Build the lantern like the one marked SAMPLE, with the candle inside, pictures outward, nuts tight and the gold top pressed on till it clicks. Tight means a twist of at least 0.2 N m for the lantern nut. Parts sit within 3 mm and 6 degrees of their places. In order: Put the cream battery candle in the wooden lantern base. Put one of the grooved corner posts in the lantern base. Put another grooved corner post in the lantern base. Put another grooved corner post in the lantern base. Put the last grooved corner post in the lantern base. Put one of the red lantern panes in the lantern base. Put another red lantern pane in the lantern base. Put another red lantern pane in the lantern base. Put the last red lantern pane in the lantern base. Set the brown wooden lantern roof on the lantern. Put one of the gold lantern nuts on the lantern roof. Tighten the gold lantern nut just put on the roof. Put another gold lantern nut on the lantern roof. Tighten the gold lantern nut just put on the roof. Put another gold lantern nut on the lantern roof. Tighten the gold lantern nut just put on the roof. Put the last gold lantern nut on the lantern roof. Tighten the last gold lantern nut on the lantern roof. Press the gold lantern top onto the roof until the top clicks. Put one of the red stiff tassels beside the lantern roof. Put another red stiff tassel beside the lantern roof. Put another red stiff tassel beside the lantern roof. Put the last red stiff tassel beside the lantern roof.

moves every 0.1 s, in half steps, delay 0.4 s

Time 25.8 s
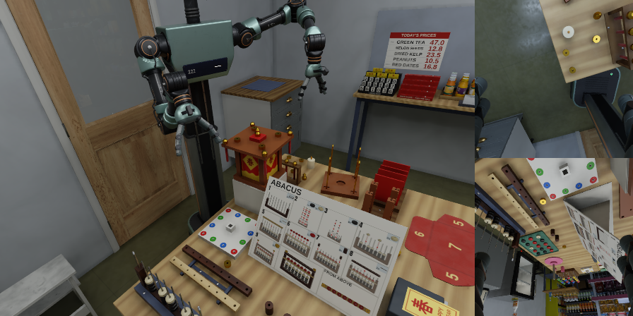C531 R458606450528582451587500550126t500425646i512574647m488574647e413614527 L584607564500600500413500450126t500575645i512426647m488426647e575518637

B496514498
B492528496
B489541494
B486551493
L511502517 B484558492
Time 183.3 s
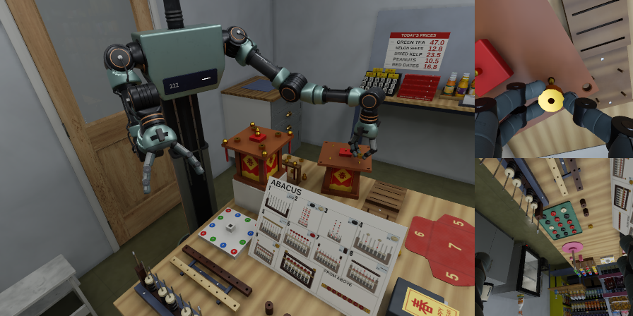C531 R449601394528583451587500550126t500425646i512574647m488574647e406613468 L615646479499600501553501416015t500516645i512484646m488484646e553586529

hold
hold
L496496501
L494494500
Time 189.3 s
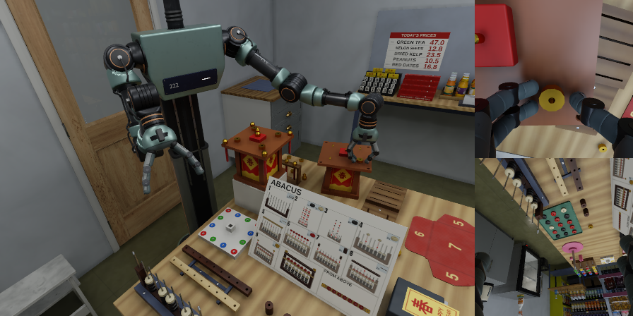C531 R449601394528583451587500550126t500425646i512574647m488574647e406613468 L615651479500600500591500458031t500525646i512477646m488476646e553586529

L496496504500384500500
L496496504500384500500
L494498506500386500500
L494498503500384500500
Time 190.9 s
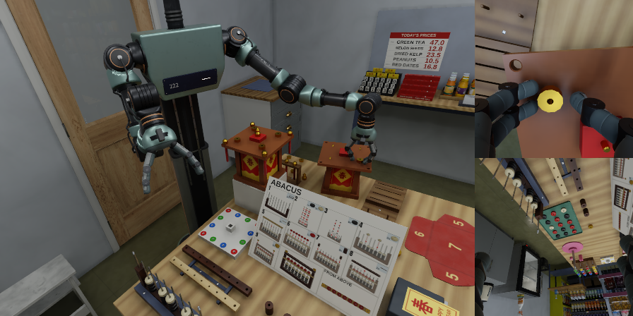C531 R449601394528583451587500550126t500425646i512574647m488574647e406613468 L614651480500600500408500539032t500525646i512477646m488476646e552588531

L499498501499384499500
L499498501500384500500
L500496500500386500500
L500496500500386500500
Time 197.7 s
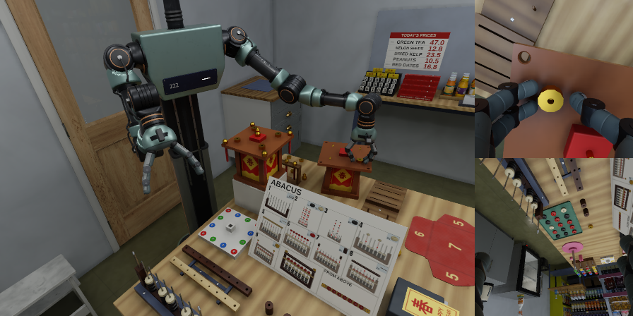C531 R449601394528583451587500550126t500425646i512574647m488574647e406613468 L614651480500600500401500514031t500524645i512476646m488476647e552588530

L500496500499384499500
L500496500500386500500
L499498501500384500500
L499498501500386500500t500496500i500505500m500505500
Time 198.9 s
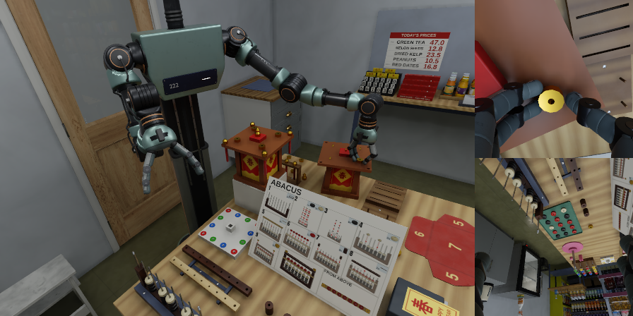C531 R449601394528583451587500550126t500425646i512574647m488574647e406613468 L616651480500600500560500420020t500519645i512482647m488482647e553586529

L494496500499594499500
L494496500499612499500t500490496m500509497
L493496501500614500500
L493496501500616500500
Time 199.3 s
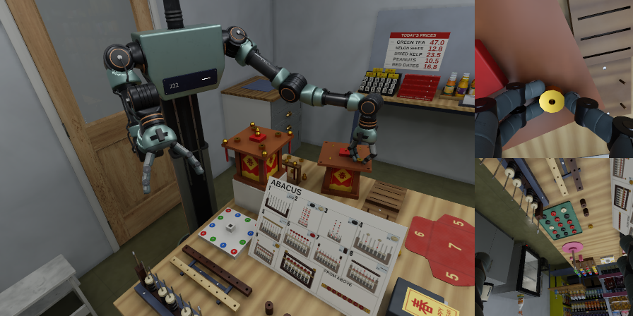C531 R449601394528583451587500550126t500425646i512574647m488574647e406613468 L616651480500600500557500418017t500518645i512483646m488483646e553586529

L493496501500614500500
L494496503500616500500
L493496504500614500500
L493496504500616500500
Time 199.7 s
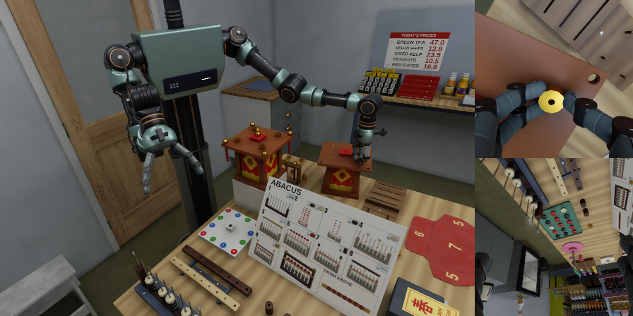C531 R449601394528583451587500550126t500425646i512574647m488574647e406613468 L615651479500600500477500403015t500516644i512484646m488484646e553587529

L494496506500614500500
L496496504500616500500
L496496504500618500500
L496496504500616500500
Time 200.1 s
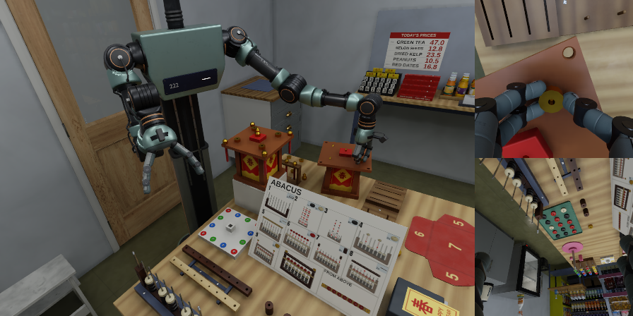C531 R449601394528583451587500550126t500425646i512574647m488574647e406613468 L615651480500600500418500443015t500516644i512484646m488484646e552587530

L497496506500616500500
L497496506500618500500
L499496504500616500500
L499496504500614500500
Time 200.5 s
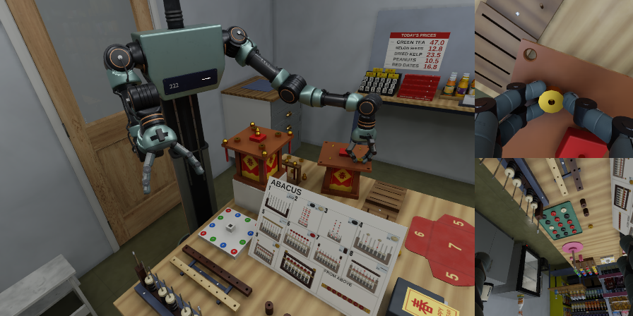C531 R449601394528583451587500550126t500425646i512574647m488574647e406613468 L615651480500600500402500522015t500516644i512484646m488484646e552588530

L499496504500616500500
L500496503500616500500
L500496503500618500500
L499496501500614500500
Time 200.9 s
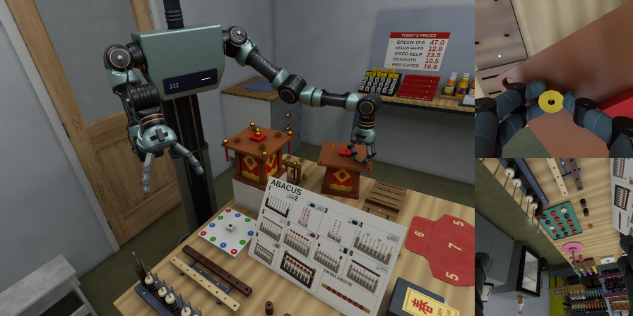C531 R449601394528583451587500550126t500425646i512574647m488574647e406613468 L615651480500600500450500587015t500516644i512484646m488484646e552588531

L499496501500616500500
L500496500500616500500
L500496500499618499500
L497496500499618499500
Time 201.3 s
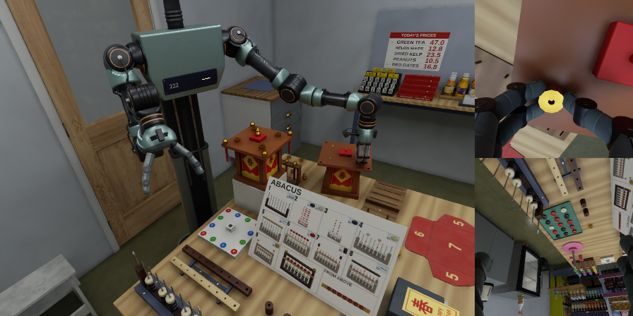C531 R449601394528583451587500550126t500425646i512574647m488574647e406613468 L615651481500600500531500595015t500516644i512484646m488484646e553587530

L497496500500614497500t500494498i500505499m500506498
L497496500501614499500t500498500i500501500m500501500
L497496500500602500500t500501500i500499500m500499500
L497496500500560500500t500502500i500498500m500498500
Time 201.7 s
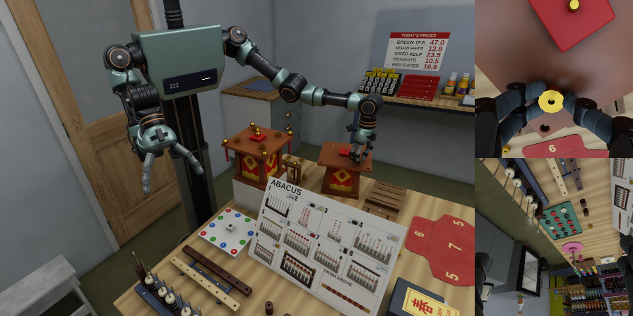C531 R449601394528583451587500550126t500425646i512574647m488574647e406613468 L616651480500600500595500531015t500516644i512484646m488484646e553586530

L497496500500524500500t500503500i500497500m500497500
Lt500505500i500495500m500495500
Lt500505500i500495500m500494500
Lt500504500
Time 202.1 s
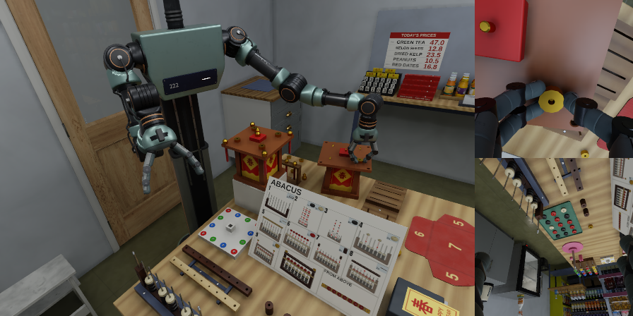C531 R449601394528583451587500550126t500425646i512574647m488574647e406613468 L616651480500600500593500464017t500517645i512483646m488483646e553586529

L497496503499478499500m500498500
L496496504499434499500
L496498504500400500500
L496498504500388500500t500501500
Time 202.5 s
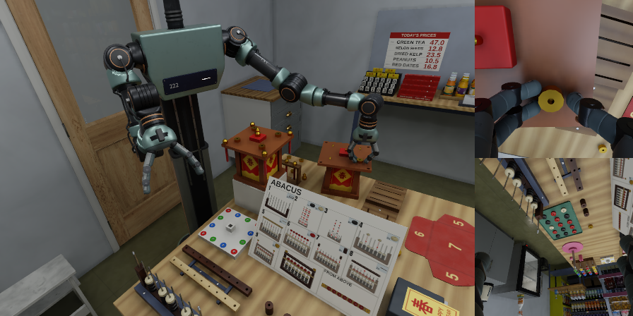C531 R449601394528583451587500550126t500425646i512574647m488574647e406613468 L616651480500600500589500454027t500522645i512479646m488478646e553586529

L496498504500384500500
L496498504500384500500
L496496504500386500500i500499500
L496496504500382500500
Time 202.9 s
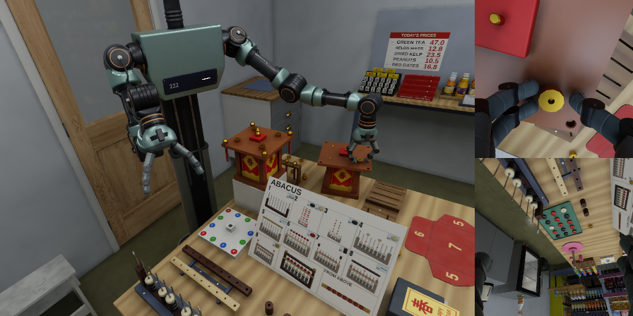C531 R449601394528583451587500550126t500425646i512574647m488574647e406613468 L616651480500600500600500493031t500524645i512477646m488476646e553586530

L494496503500382500500
L494498503500386500500
L493498501500384500500
L493498501499384499500
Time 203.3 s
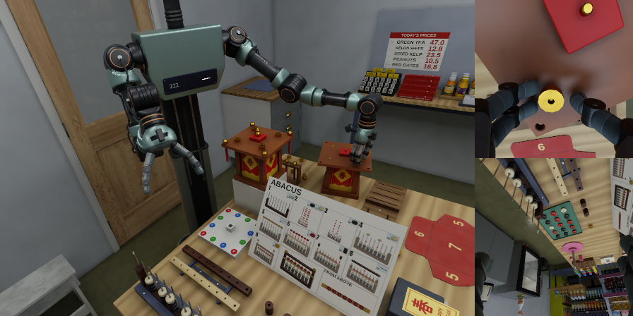C531 R449601394528583451587500550126t500425646i512574647m488574647e406613468 L616651480500600500573500568031t500525645i512477646m488476646e553587530

L493496501499384499500
L496496501499386501500
L494496500499384501500
L496498499500384500500
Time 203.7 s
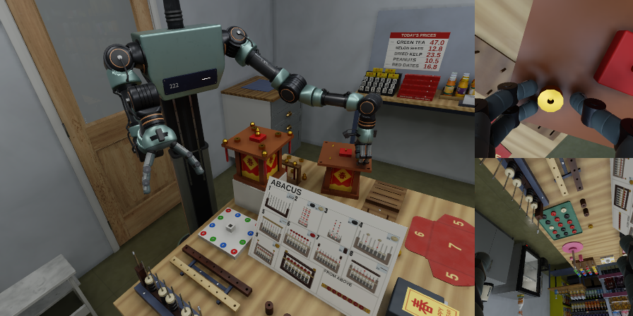C531 R449601394528583451587500550126t500425646i512574647m488574647e406613468 L615651481500600500498500600032t500525645i512476646m488476646e553587530

L496498499500384500500
L496496499500386500500
L496496499500384500500
L497496497499384499500
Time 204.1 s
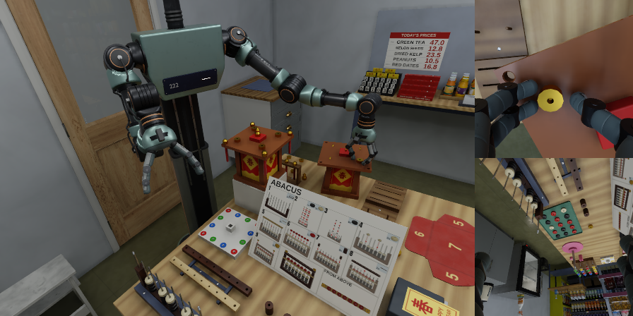C531 R449601394528583451587500550126t500425646i512574647m488574647e406613468 L615651481500600500424500565032t500525645i512476646m488476646e552588531

L499496499499384499500
L497496500500386500500
L499496501500384500500
L500498500500382500500
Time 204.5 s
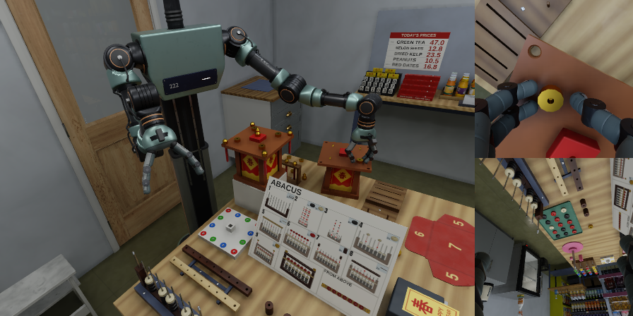C531 R449601394528583451587500550126t500425646i512574647m488574647e406613468 L614651480500600500401500488032t500525645i512476646m488476646e552587530

L500498500500384500500
L499496501500386500500
L500496503500384500500t500494500i500507500m500504500
L500498503500384500500t500491500i500510500
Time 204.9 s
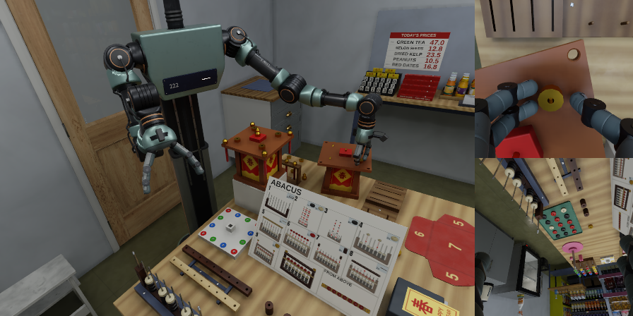C531 R449601394528583451587500550126t500425646i512574647m488574647e406613468 L615651479500600500451500413032t500525645i512476646m488476646e552587530

L500498503500406500500t500496500i500504500m500504500
L497498503500448500500t500496500i500504500m500504500
L496496501i500499500m500504500
Lt500500501m500504500
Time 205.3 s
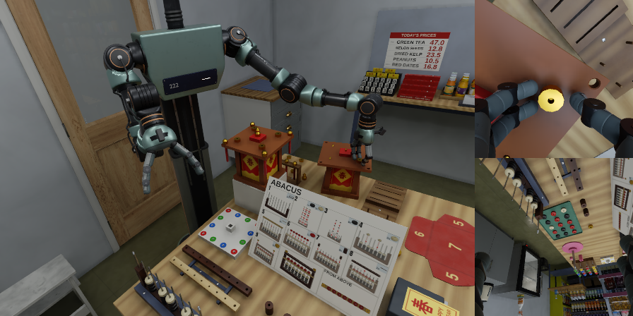C531 R449601394528583451587500550126t500425646i512574647m488574647e406613468 L615651479500600500531500405027t500522645i512479646m488478646e553586529

L496496501500500500500t500499499i500502499m500501499
L496496501500520500500t500494497i500507498m500504498
L494496500500564500500t500493497
L494496500500600500500t500493498i500507498m500504499
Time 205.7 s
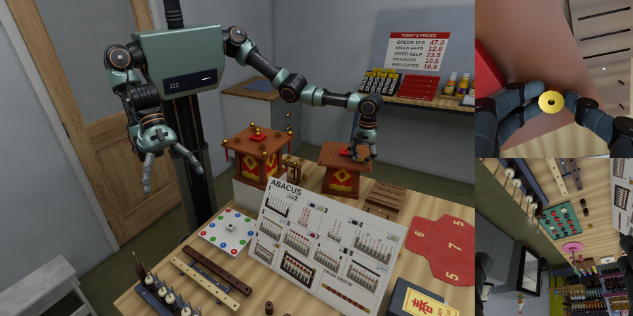C531 R449601394528583451587500550126t500425646i512574647m488574647e406613468 L616651480500600500560500420019t500518645i512482647m488482646e553586529

L494496500500612500500t500493498m500504499
L493496501499616499500
L494496503499614499500i500507498
L494498503500614500500m500505499
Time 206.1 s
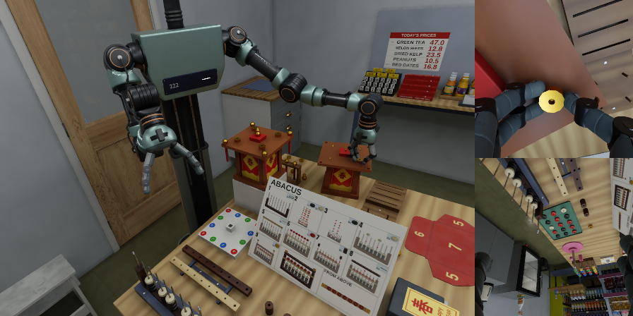C531 R449601394528583451587500550126t500425646i512574647m488574647e406613468 L615651479500600500535500406016t500517644i512483646m488483646e553586529

L493498504500614500500
L493496504500616500500
L496498504500614500500t500493498
L496498504500618500500t500492497i500508497m500506498
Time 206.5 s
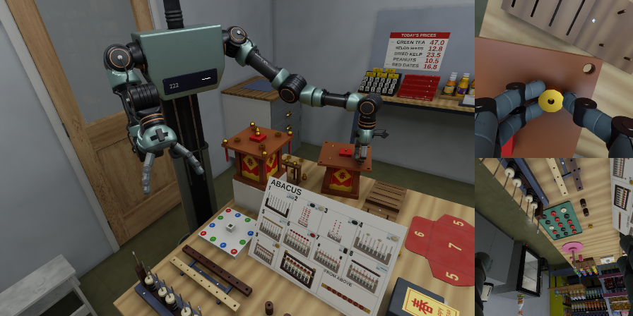C531 R449601394528583451587500550126t500425646i512574647m488574647e406613468 L615651479500600500454500411016t500516644i512484646m488483646e552587529

L496496504500616500500t500493497m500505498
L496498504500616500500t500494498i500506498m500504499
L497498506500614500500
L497496506499614499500
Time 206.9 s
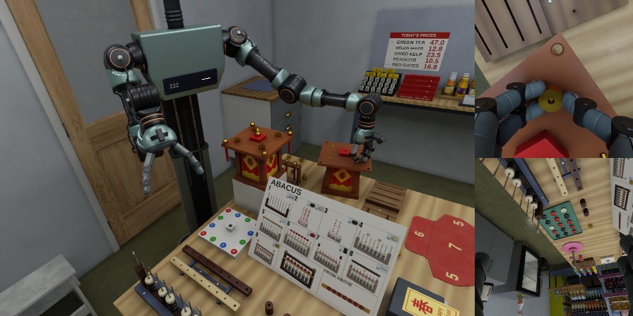C531 R449601394528583451587500550126t500425646i512574647m488574647e406613468 L615651480500600500407500464015t500516645i512484646m488484646e552587530

L499496504500616500500
L499498504500616500500i500507498
L499498504500618500500
L500498503500614500500
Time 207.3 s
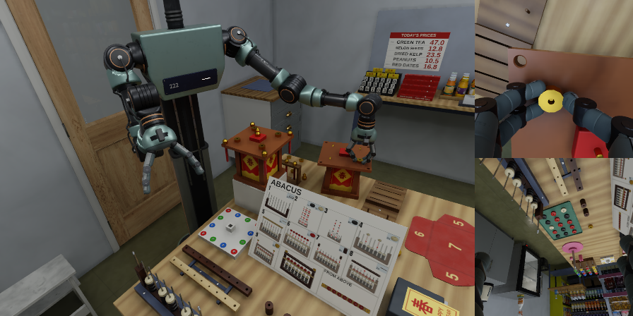C531 R449601394528583451587500550126t500425646i512574647m488574647e406613468 L615651480500600500411500545015t500516645i512484646m488484646e552588530

L500498503500616500500t500493497i500508497m500506498
L499498501500614500500t500494498i500507498m500505499
L499498501500618500500
L499496501500616500500m500505498
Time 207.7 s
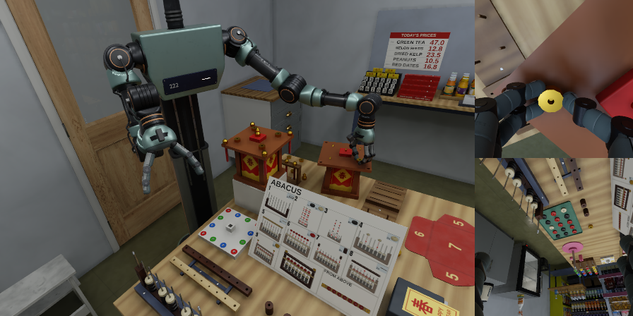C531 R449601394528583451587500550126t500425646i512574647m488574647e406613468 L615651481500600500474500596016t500516645i512483646m488483646e553588531

L497498500499614499500
L497498500500618497500
L497496500501614499500
L497496500500614500500t500496499i500504499m500502499
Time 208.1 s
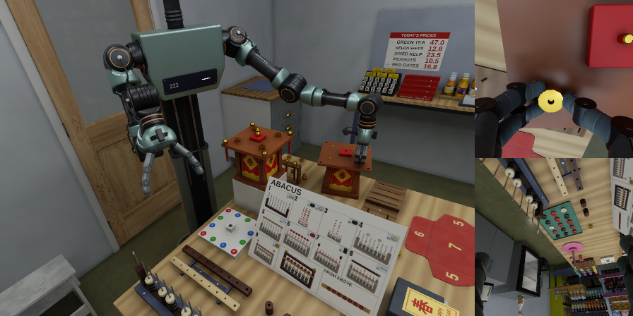C531 R449601394528583451587500550126t500425646i512574647m488574647e406613468 L616651481500600500554500584015t500516645i512484646m488484646e553587530

L497498500500616500500t500499500i500501500m500501500
L497498500500594500500t500501500i500498500m500499500
L497496500500552500500t500503500i500497500m500497500
Lt500504500i500496500m500496500
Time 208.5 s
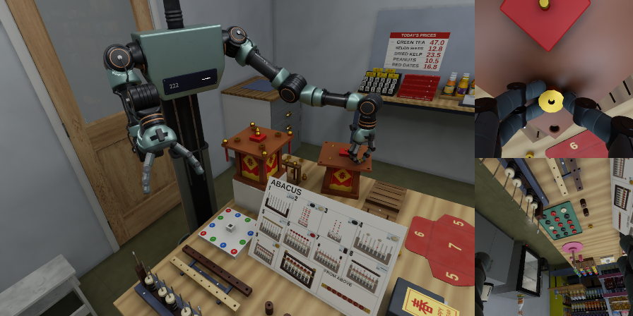C531 R449601394528583451587500550126t500425646i512574647m488574647e406613468 L616651480500600500598500518015t500516645i512484646m488484646e553587530

L499496501499502499500t500506500i500494500m500494500
hold
hold
L496498501500454500500t500502500
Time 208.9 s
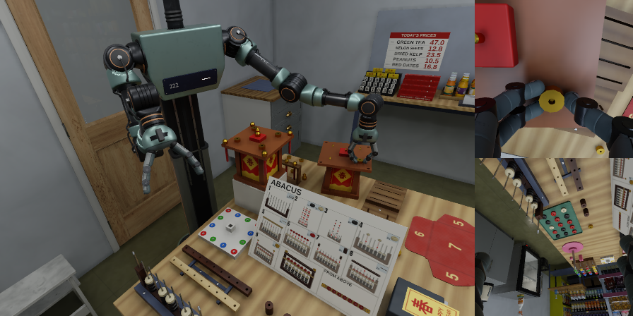C531 R449601394528582451587500550126t500425646i512574647m488574647e406613468 L616652480500600500590500456019t500518645i512482647m488482646e553586529

L496498504500408500500
L496496504500388500500
L497496506500386500500
L496498504500386500500
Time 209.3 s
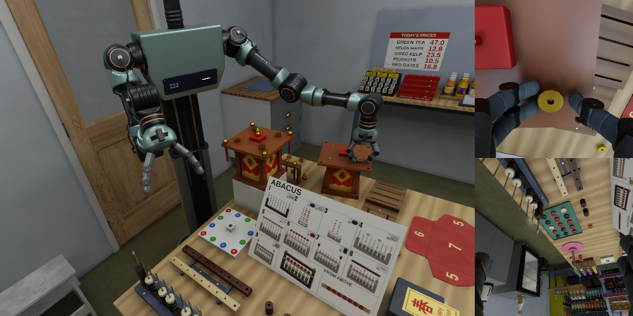C531 R449601394528583451587500550126t500425646i512574647m488574647e406613468 L616651480500600499589500455030t500524645i512477647m488477646e553586529

L496498504500382500500
L494496503500384500500
L494496503500386500500
L494496503500384500500
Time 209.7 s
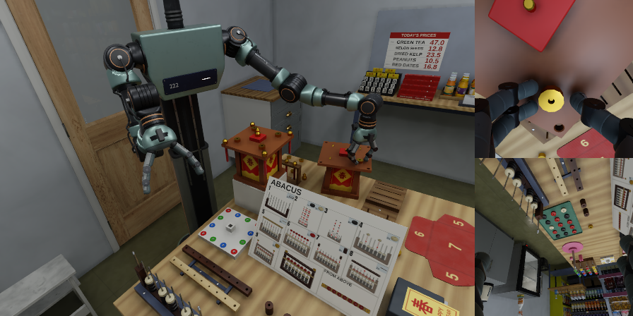C531 R449601394528583451587500550126t500425646i512574647m488574647e406613468 L616651480500600500594500535032t500525645i512476647m488476646e553587530

L494498503500384500500
L494498503500384500500
L493498501500386500500
L494496500499384499500
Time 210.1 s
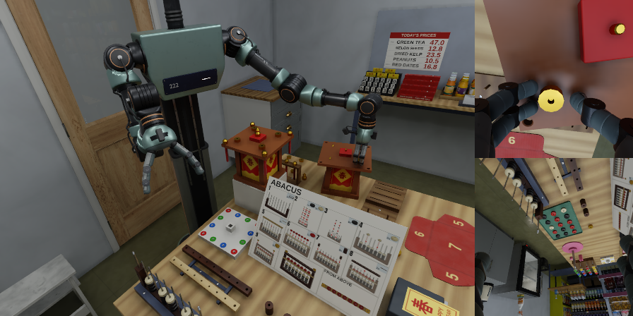C531 R449601394528583451587500550126t500425646i512574647m488574647e406613468 L615651481500600500536500593032t500525645i512476647m488476646e553587530

L494496500499386499500
L494496500500386500500
L494496500500384500500
L496498499500384500500
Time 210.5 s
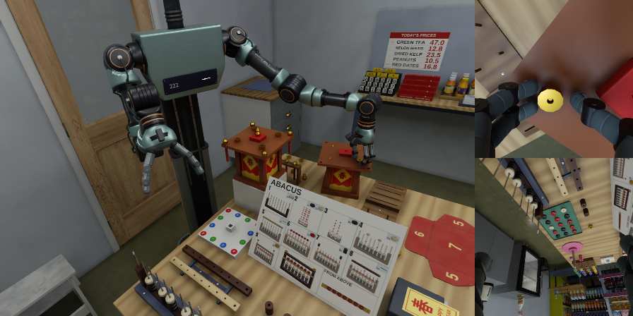C531 R449601394528583451587500550126t500425646i512574647m488574647e406613468 L615652481500600500464500593032t500525645i512476647m488476646e553587530

L497498497499384499500
L497496497499384499500
L497496500500384500500
L497496500500384500500
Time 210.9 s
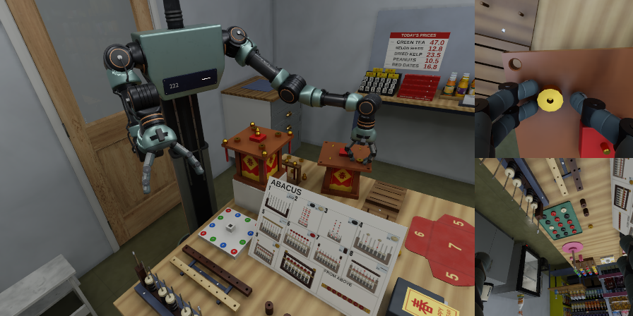C531 R449601394528583451587500550126t500425646i512574647m488574647e406613468 L614651480500600500404500527032t500525645i512476647m488476646e552588530

L500496500500384500500
L500498500500386500500
L499498501499384499500
L499498501499384499500
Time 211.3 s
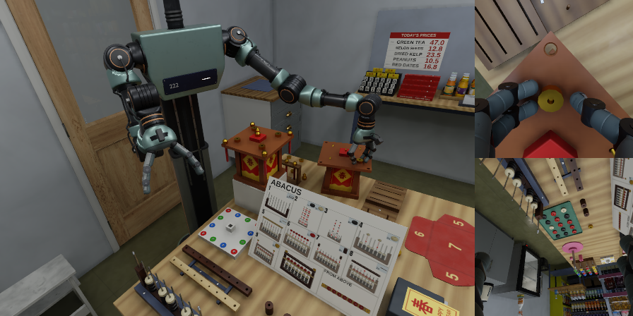C531 R449601394528583451587500550126t500425646i512574647m488574647e406613468 L614652480500600500410500456032t500525645i512476647m488476646e552587530

L500496503500382500500t500496500i500504500m500503500
L500496503500382500500t500489500i500511500m500511500
L499496501500394500500t500491497i500507498m500507498
L499498501500432500500t500498500i500502500m500501500
